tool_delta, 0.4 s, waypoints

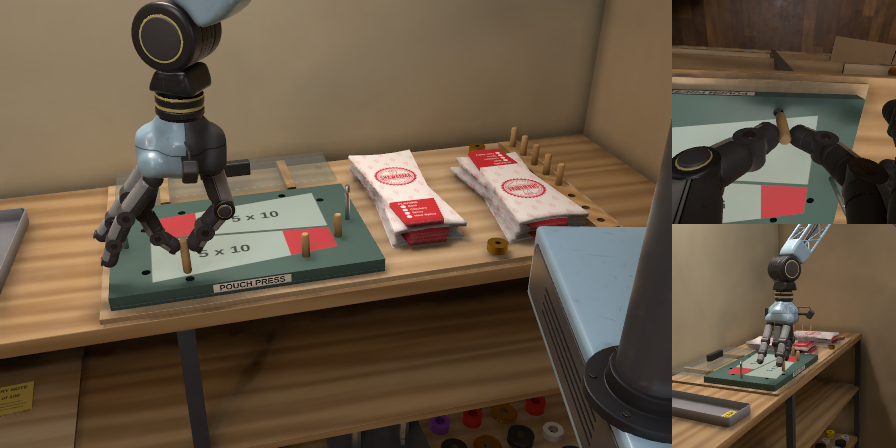R -211 484 832, -8 100 -2, -97 -9 -25, 7, tips 0 -16 175, 30 96 176, 0 14 177, -30 106 172. Camera 582, -1 49 87, 100 1 0

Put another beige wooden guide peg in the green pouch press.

R501499502500499501493t500509496i500500500m500486494r500503498
